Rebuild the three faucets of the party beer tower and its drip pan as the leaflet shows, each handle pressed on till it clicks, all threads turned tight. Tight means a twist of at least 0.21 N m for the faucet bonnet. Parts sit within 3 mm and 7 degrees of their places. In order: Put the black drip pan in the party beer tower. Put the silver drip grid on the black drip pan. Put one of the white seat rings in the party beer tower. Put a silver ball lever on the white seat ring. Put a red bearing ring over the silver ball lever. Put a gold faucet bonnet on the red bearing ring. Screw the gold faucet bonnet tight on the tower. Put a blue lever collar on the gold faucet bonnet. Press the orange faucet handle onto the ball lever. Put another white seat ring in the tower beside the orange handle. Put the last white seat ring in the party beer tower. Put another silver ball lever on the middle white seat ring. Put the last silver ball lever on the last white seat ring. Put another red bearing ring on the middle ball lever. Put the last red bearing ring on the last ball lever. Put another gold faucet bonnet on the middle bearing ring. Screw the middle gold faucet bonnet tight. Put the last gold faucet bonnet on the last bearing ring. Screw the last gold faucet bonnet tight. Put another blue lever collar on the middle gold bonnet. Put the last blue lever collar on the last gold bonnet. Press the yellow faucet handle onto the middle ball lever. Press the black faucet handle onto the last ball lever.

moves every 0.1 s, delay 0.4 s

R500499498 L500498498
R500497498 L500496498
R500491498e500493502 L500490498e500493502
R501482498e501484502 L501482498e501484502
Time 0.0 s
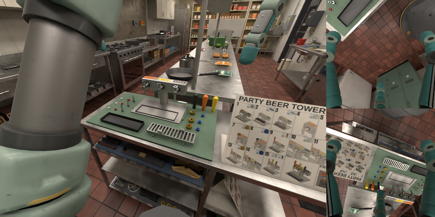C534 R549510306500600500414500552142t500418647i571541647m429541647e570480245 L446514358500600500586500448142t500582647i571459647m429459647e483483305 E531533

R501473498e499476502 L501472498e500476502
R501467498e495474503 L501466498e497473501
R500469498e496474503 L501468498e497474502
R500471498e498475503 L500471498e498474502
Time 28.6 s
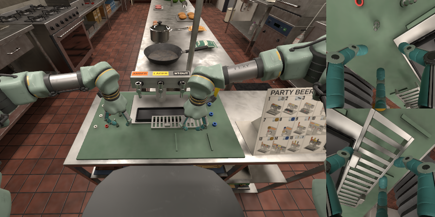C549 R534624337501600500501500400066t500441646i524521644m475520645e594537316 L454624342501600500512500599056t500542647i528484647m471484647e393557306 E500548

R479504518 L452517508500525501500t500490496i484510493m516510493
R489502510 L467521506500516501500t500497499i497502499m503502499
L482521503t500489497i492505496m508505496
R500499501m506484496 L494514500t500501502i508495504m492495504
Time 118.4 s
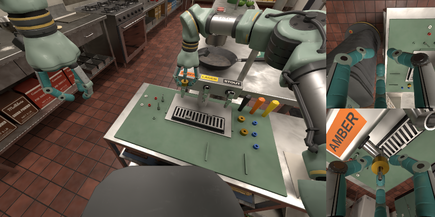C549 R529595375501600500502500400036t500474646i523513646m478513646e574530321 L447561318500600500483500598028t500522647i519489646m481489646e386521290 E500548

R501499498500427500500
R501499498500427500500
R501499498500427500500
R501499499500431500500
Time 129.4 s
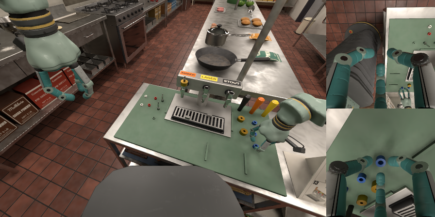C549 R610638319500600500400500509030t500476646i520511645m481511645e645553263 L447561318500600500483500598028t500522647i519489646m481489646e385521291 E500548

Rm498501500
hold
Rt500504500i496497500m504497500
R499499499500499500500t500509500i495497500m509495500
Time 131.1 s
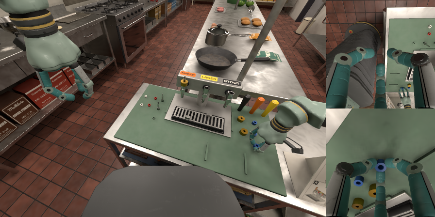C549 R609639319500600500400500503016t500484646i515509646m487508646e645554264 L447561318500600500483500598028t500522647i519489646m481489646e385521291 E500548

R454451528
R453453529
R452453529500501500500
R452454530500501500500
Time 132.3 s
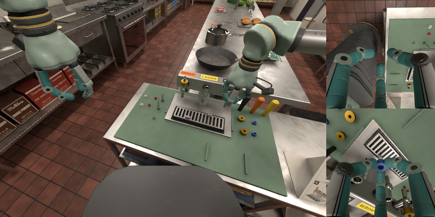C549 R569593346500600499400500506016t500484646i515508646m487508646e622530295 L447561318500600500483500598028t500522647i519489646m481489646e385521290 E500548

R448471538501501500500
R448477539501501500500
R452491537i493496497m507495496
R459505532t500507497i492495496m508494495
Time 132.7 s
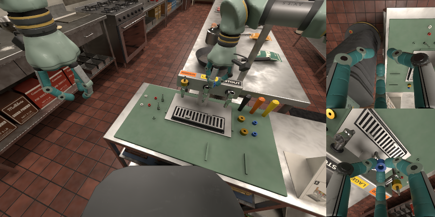C549 R551581358500600499400500507016t500484646i515508646m487508646e604522307 L447561318500600500483500598028t500522647i519489646m481489646e386521290 E500548

R474515521501501500500i491495495m510494495
R488518510t500508497i490494495
R499513502t500507497i492496496m508495496
Rt500505498i494497497m506496497
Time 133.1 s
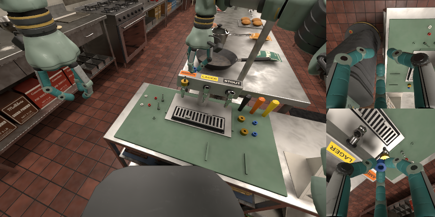C549 R534574371500600499400500508016t500484646i515508646m487507646e581519315 L447561318500600500483500598028t500522647i519489646m481489646e386521290 E500548

hold
hold
Ri494496497
hold
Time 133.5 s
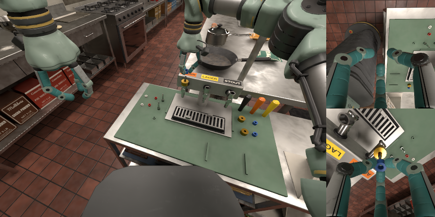C549 R529580376500600500400500509016t500484646i514508646m487507646e572523319 L447561318500600500483500598028t500522647i519489646m481489646e386521290 E500548

hold
R502499498
R503499498
hold
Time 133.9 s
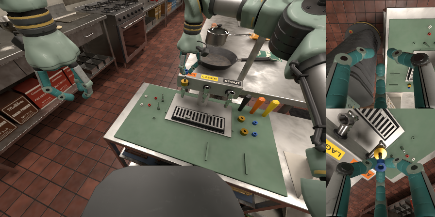C549 R529580376500600500400500509016t500484646i515509646m487507646e572523319 L447561318500600500483500598028t500522647i519489646m481489646e386521290 E500548

R502499498
hold
hold
hold
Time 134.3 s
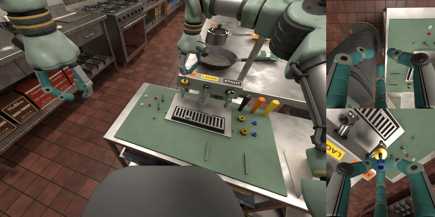C549 R529580376500600500400500509016t500484646i515508646m487507646e572523319 L447561318500600500483500598028t500522647i519489646m481489646e386521290 E500548

R501501498
R501503498
R501505498
R501506499
R501506499
R501506498
R501505498
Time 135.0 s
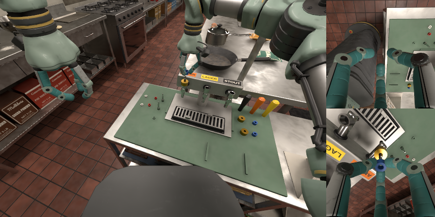C549 R529581375500600500400500509016t500484646i515508646m487507646e573523319 L447561318500600500483500598028t500522647i519489646m481489646e386521290 E500548

R501505498
R501506498
R501506498
R501506499
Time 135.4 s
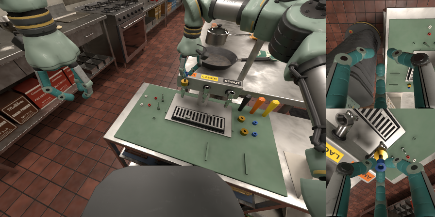C549 R529583376500600500400500509016t500484646i515508646m487507646e573525320 L447561318500600500483500598028t500522647i519489646m481489646e386521290 E500548

R501505499
R501505499
R501505498i494497498m507496497
R501506498
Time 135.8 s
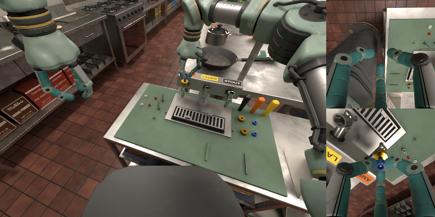C549 R529586375500600500400500509016t500484646i515508646m487507646e574526320 L447561318500600500483500598028t500522647i519489646m481489646e386521290 E500548

R501506498
R501506498
R501506498
hold
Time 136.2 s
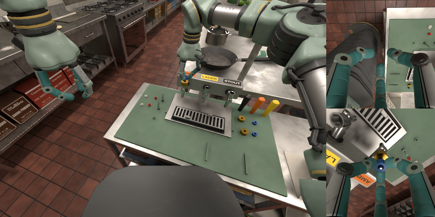C549 R529588376500600500400500509016t500484646i515508646m487507646e574527320 L447561318500600500483500598028t500522647i519489646m481489646e386521290 E500548

Rm508495496
hold
hold
Rt500503499i497498499m505497498
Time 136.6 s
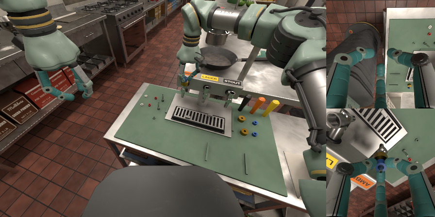C549 R529590376500600500400500509016t500484646i515509647m487508646e575529320 L447561318500600500483500598028t500522647i519489646m481489646e386521290 E500548

R502499498500499500500t500501500i499500500m501500500
R502499498500498500500t500499500i501501500m499501500
R502499498500497500500t500497500i502501500m498501500
R501500498500497500500t500496500i504502500m497502500
R501498499500497500500t500492500i507503500m493504500
R501490499t500489500i510505500m489506500
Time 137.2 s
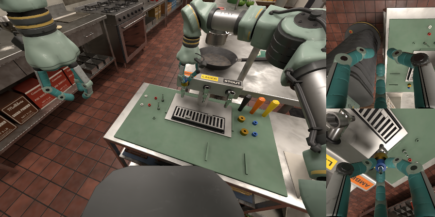C549 R529591376500600500400500508017t500483647i515509647m486508647e575529321 L447561318500600500483500598028t500522647i519489646m481489646e386521290 E500548

R503480498i508504500
R513470497
R527467496
R544474495500501501500
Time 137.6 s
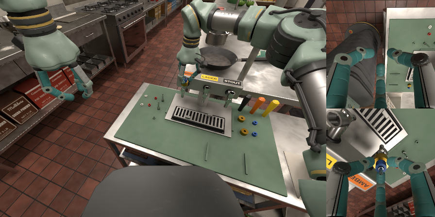C549 R529591375500600500400500505028t500477647i519512647m482511647e575529321 L447561318500600500483500598028t500522647i519489646m481489646e386521290 E500548

R557485494
R565496493
R567500493500501500500
R566503493
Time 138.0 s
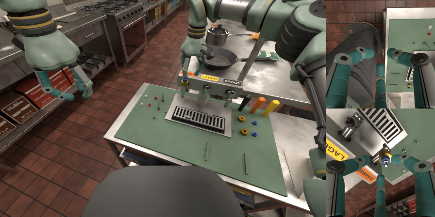C549 R535581375500600500400500504044t500470646i526515647m474515647e577524319 L447561318500600500483500598028t500522647i519489646m481489646e386521290 E500548

R565504493500500499500
R565506494500498499500
R565507494500496500500
R565509494500495500500
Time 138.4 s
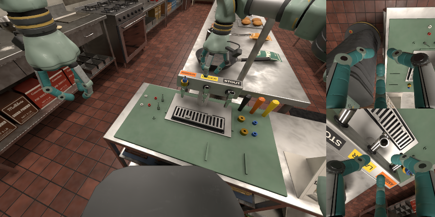C549 R555580373499600500400499505044t500470646i526515647m474515647e591522313 L447561318500600500483500598028t500522647i519489646m481489646e385521290 E500548

R565511494500494500500
R564513494500493499500
R563515494500493499500
R563517495500493499500
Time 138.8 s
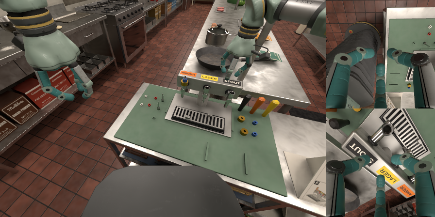C549 R578582372499600500400499503044t500470646i526515647m474515647e605524307 L447561318500600500483500598028t500522647i519489646m481489646e385521290 E500548

R562520495500493500500
R560524496500494500500
R557529496500494500500
R548533497500494499500
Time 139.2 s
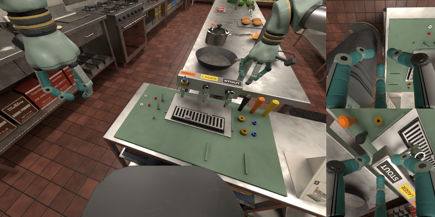C549 R600587370500600500400500495044t500470646i526515647m474515647e614527301 L447561318500600500483500598028t500522647i519489646m481489646e385521290 E500548

R539536497500494499500
R523532498
R511524498
R502512499
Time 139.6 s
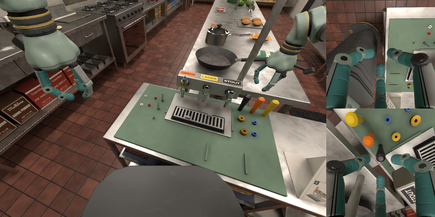C549 R620596369499600500401499487044t500470646i526515647m474515647e620533299 L447561318500600500483500598028t500522647i519489646m481489646e385521290 E500548

R499504498
hold
hold
hold
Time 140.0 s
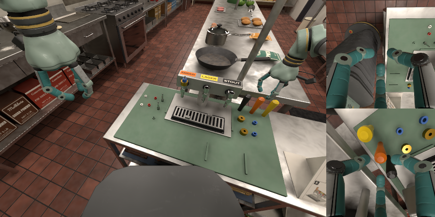C549 R629607369500600499401499483044t500470646i526515647m474515647e621541299 L447561318500600500483500598028t500522647i519489646m481489646e385521290 E500548

hold
hold
R498498499
R497497499
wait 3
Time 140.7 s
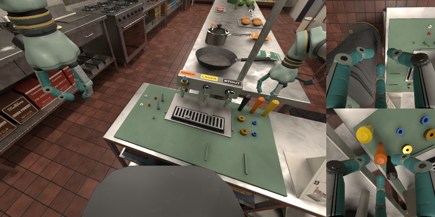C549 R629608369500600499401500483044t500470646i526515647m474515647e621541299 L447561318500600500483500598028t500522647i519489646m481489646e385521290 E500548

R498503499
R498509500
R498517501
R499521500
R499523499
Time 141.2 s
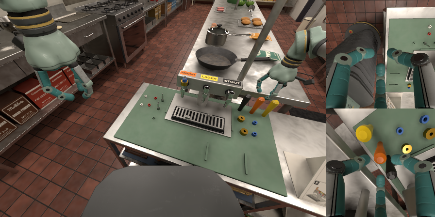C549 R628608369500600499401500483044t500470646i526515647m474515647e621541299 L447561318500600500483500598028t500522647i519489646m481489646e385521290 E500548

R499521499
R499516498
R499510498
R499504498
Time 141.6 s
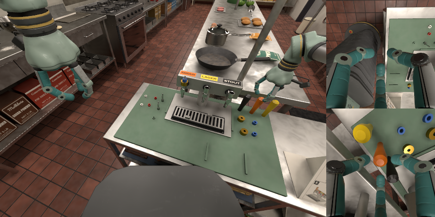C549 R628613370500600499401500483044t500470646i526515647m474515647e621544300 L447561318500600500483500598028t500522647i519489646m481489646e385521290 E500548

hold
hold
Rt500504500i496497500m504498500
R499498498501501500500t500511500i490494500m510494500
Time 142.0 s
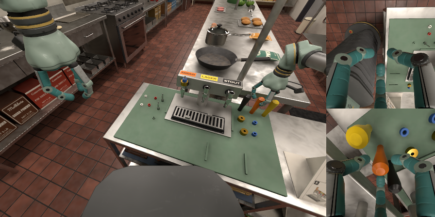C549 R628619370500600499401500483044t500470646i526515647m474515647e621548300 L447561318500600500483500598028t500522647i519489646m481489646e385521290 E500548

R499498498501502500500t500506498i492495497m508495497
R500498498500503500500t500502500i497499500m502499500
R500498499500504500500t500502500i497498499m502499499
Rt500512496i486492494m513493494
R499499499500503500500t500521491i475485485m525486486
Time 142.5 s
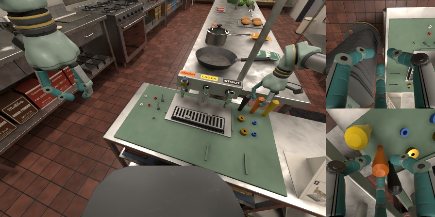C549 R628620370500600500401500483037t500474647i523513647m477514647e621548300 L447561318500600500483500598028t500522647i519489646m481489646e385521290 E500548

R499497498500503500500t500524487i470483479m530483480
R499488498i471484481m528483482
R498476497i472484481m527484482
R495459492t500522489
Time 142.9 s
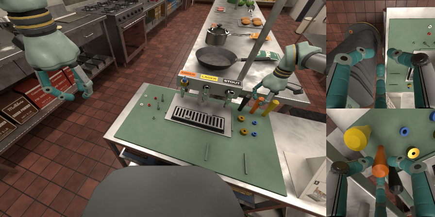C549 R628620370500600500401500487028t500478646i519511646m481511646e621548300 L447561318500600500483500598028t500522647i519489646m481489646e385521290 E500548

R489446485500499500500e506465489
R480439480e509462482
R471440476500498500500e508463481
R462444477
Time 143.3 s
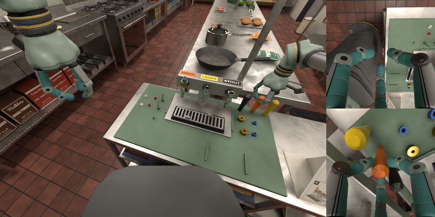C549 R628617370500600500401500490025t500479646i517510646m482511645e621546300 L447561318500600500483500598028t500522647i519489646m481489646e385521290 E500548

R456447480
R451449486
R447452490
R444455494499502500500
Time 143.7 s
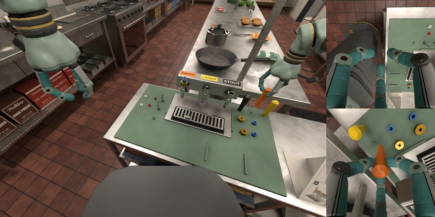C549 R622599365500600500401500489025t500479646i517510646m482511645e625535293 L447561318500600500483500599028t500522647i519489646m481489646e385521290 E500548

R442457497500504500500
R440460501500505500500
R439463503500505500500
R437466506499505500500
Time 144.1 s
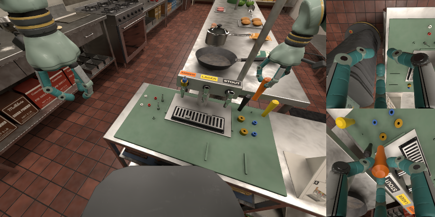C549 R607581359500600500401500488025t500479646i518510646m482511645e624524290 L447561318500600500483500598028t500522647i519489646m481489646e385521290 E500548

R437468509500505501500
R436470512500505501500
R436473513500505501500
R435477515500505500500
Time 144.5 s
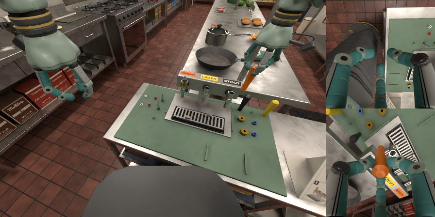C549 R587568360500600500400500493025t500479646i518510646m482511645e615516295 L447561318500600500483500598028t500522647i519489646m481489646e385521290 E500548

R435480517500505500500i473484482m526483483
R434484519500505500500
R435488520501505500500
R440498520501505500500
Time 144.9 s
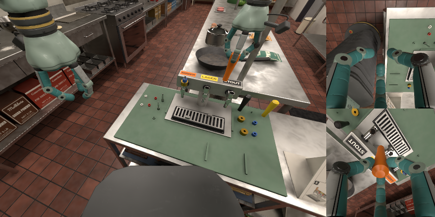C549 R565558364500600500400500499025t500479646i518510646m482511645e600509303 L447561318500600500483500598028t500522647i519489646m481489646e385521290 E500548

R449507518501504500500
R468515511
R485517505
R498512500
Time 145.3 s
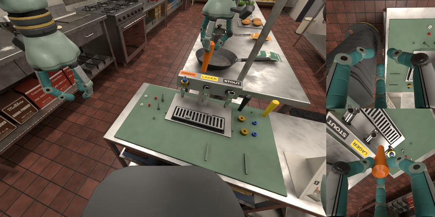C549 R543552370500600499400500505025t500479646i517510646m482511645e577507310 L447561318500600500483500598028t500522647i519489646m481489646e386521290 E500548

hold
hold
hold
hold
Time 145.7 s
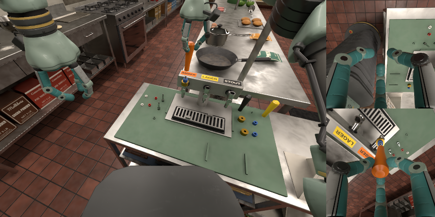C549 R529556375501600499400501509025t500479646i517510646m482511645e563511315 L447561318500600500483500598028t500522647i519489646m481489646e386521290 E500548

hold
hold
R503499498
R504500497
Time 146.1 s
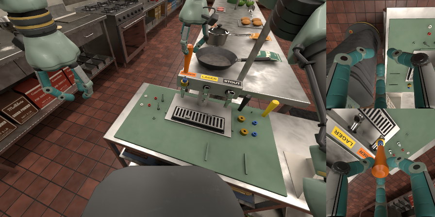C549 R529557376500600500400500509025t500479646i517510646m482511645e563512315 L447561318500600500483500598028t500522647i519489646m481489646e385521290 E500548

hold
hold
hold
hold
